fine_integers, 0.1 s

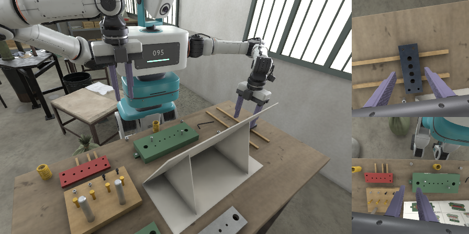R 320 -190 254, 0 0 -100, 0 100 0, 31. L 407 318 63, 0 0 -100, 99 14 0, 76. Base. Camera 854 -282 539, -72 39 -58, 45 89 4
32034,-19023,25380,-20,-31391,-36,3050,40680,31795,6330,-20626,-23671,33,7647,0,0,0

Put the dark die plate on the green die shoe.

32027,-19032,25367,-21,-31386,-30,3050,40770,31802,6306,-20747,-23608,-62,7647,-1,4,2
